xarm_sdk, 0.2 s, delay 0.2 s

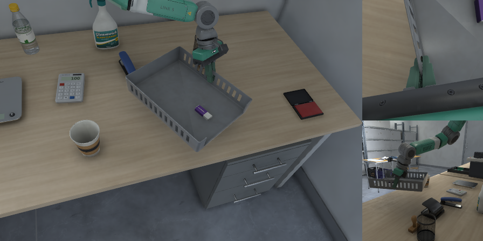R 376 224 155, 35 14 -93, 45 -89 4, 3. Camera 1006 -157 849, -55 25 -80, 30 95 9
arm.set_servo_cartesian([375.8, 224.5, 155.4, 177.5, -22.1, 27.6])
arm.set_gripper_position(22)

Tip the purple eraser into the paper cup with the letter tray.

arm.set_servo_cartesian([341.2, 120.3, 167.7, 176.9, -21.8, 31.7])
arm.set_gripper_position(3)
